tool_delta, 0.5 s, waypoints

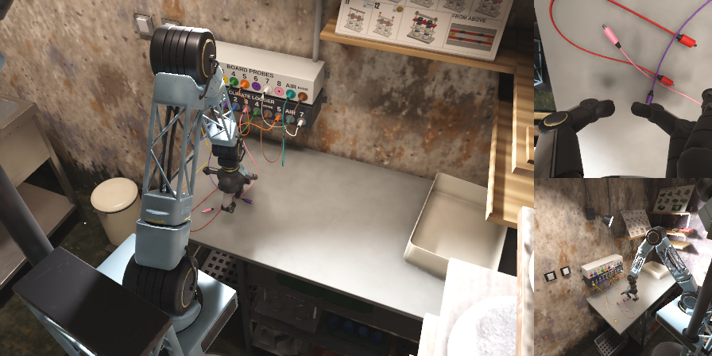R -132 1170 1020, 1 100 3, 33 -3 94, 24, tips 0 -25 158, 30 124 157, 0 23 160, -30 124 157. Base. Camera 1239, -1 72 70, 100 2 0

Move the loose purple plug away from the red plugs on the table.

R485569554499500511499t500499500i500500500m500500500r500500500 B500500500
